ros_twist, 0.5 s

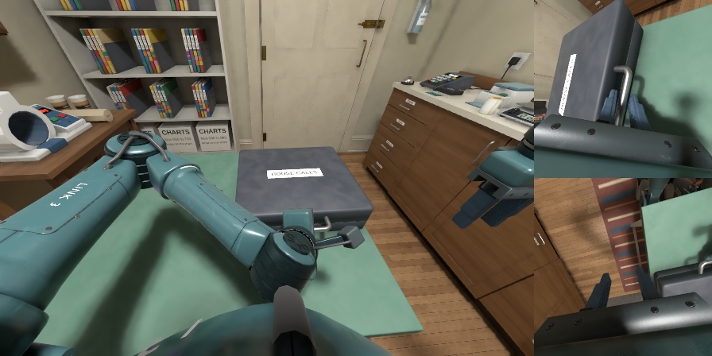R 335 -326 169, -1 1 -100, -16 99 1, 44. L 359 -62 62, 71 -29 -64, -70 -12 -71, 22. Base. Head 6 40. Camera 114 8 416, 76 7 -65, 10 -100 0

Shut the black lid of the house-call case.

right_twist: {linear: {x: 0.000, y: 0.000, z: 0.000}, angular: {x: 0.00, y: 0.00, z: 0.00}}
right_gripper: {position: 0.044}
left_twist: {linear: {x: -0.042, y: 0.024, z: 0.046}, angular: {x: 0.00, y: 0.03, z: 0.00}}
left_gripper: {position: 0.022}
cmd_vel: {linear: {x: 0.000, y: 0.000}, angular: {z: 0.000}}
head: {pan: 0.00, tilt: 0.00}
